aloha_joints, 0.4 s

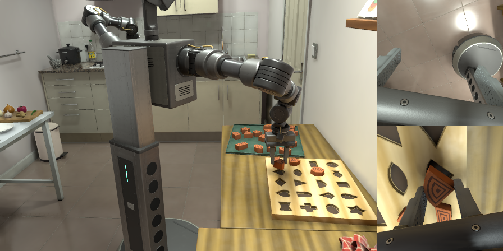R joints 88 111 -117 126 -66 -16 64, 163 -564 850, 0 -1 -100, -61 79 0, 40. L joints -12 123 7 118 -68 25 129, 371 517 1097, 0 0 -100, 0 -100 0, 110. Torso joints 758. Base. Camera -939 -1059 1433, 71 62 -34, 65 -76 -5
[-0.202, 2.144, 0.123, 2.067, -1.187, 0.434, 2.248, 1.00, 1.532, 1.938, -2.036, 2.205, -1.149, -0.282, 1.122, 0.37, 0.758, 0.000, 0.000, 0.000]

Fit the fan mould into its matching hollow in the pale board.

[-0.201, 2.143, 0.122, 2.067, -1.188, 0.434, 2.247, 1.00, 1.528, 1.901, -2.146, 2.155, -1.033, -0.318, 1.080, 0.29, 0.758, 0.000, 0.000, 0.000]
